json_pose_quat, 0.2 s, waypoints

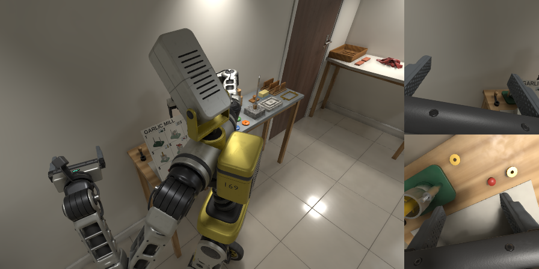R 418 -420 181, 6 -5 -100, -67 -74 -1, 78. L 396 219 439, 78 -62 -7, -62 -78 -8, 110. Base. Camera -168 489 898, 33 -70 -63, -91 -41 -3
{"right": {"position": [0.418, -0.420, 0.181], "rotation": [0.011, 0.932, -0.359, 0.036], "gripper": 0.078}, "left": {"position": [0.396, 0.219, 0.439], "rotation": [0.196, 0.681, -0.267, 0.654], "gripper": 0.110}, "base": [0.000, 0.000, 0.000]}

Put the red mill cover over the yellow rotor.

{"right": {"position": [0.390, -0.463, 0.168], "rotation": [0.012, 0.935, -0.354, 0.033], "gripper": 0.083}, "left": {"position": [0.395, 0.219, 0.439], "rotation": [0.190, 0.682, -0.262, 0.655]}}
